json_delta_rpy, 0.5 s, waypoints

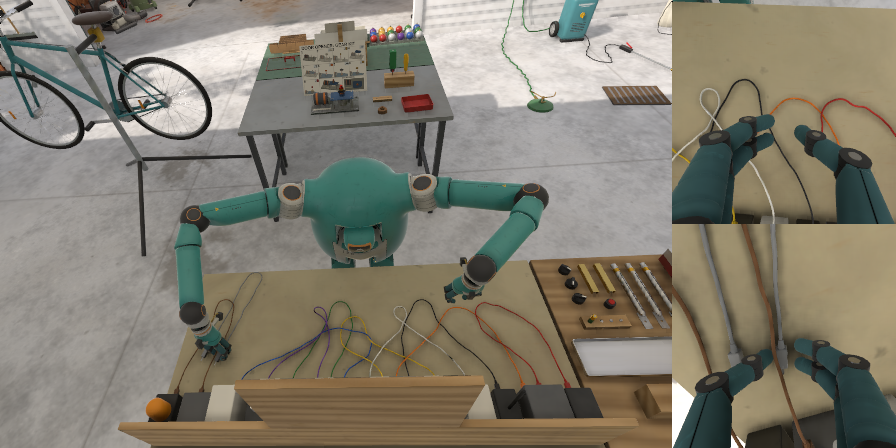R 484 -498 874, 12 2 -99, 29 96 6, 22, tips 0 -20 145, 12 19 147, -12 19 147. L 371 310 994, -22 -5 -98, -1 100 -5, 22, tips 0 20 146, 12 -18 147, -12 -19 146. Base. Camera 973 26 2038, -67 -8 -74, -2 100 -10

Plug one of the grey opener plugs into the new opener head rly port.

{"right": {"position": {"x": 0.0, "y": -1.2, "z": -7.9}, "rotation": {"roll": -0.1, "pitch": -0.1, "yaw": -0.1}, "grip": 0.10, "thumb": {"thumb_x": 0.0, "thumb_y": 5.1, "thumb_z": 0.5}, "index": {"index_x": 0.0, "index_y": -5.0, "index_z": 0.0}, "middle": {"middle_x": 0.0, "middle_y": -5.0, "middle_z": 0.0}}, "left": {"position": {"x": 0.0, "y": -0.2, "z": 0.2}, "thumb": {"thumb_x": 0.0, "thumb_y": 0.1, "thumb_z": 0.0}, "index": {"index_x": 0.0, "index_y": -0.1, "index_z": -0.1}, "middle": {"middle_x": 0.0, "middle_y": 0.5, "middle_z": 0.1}}, "base": {"forward": -0.1, "left": 0.0, "turn_left": 0.0}}
